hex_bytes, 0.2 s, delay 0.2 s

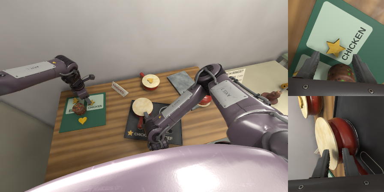R 13 611 272, -25 49 84, 14 87 -47, 23. L -362 620 398, 0 100 0, 55 0 -83, 60. Base. Camera 689, 0 83 56, 100 0 0

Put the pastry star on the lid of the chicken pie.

80B78B7077EA8067F7CA47FA8028D780080080073A800800800
